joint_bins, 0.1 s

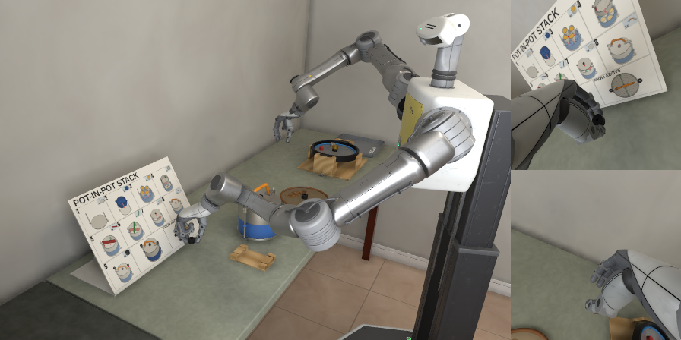R joints 98 97 -121 109 -124 49 -91, 527 -531 220, 1 0 -100, 77 -64 0, 34, tips 14 25 134, 25 76 136, 7 75 136, -11 44 71. L joints 50 29 -60 78 24 -62 62, 768 129 74, 1 0 -100, -100 0 -1, 18, tips 16 -33 134, 26 -67 136, 7 -67 135, -11 -45 61. Torso joints 791. Base. Camera 439 1290 822, 10 -92 -39, -99 -13 4

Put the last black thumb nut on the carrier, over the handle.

128 128 128 128 128 128 128 84 128 128 128 128 128 128 128 128 128 128 128 128 131 131 130 139 131 117 130 7 128 128 128 128 128 128 128 128 128 128 128 128 129 128 128 128
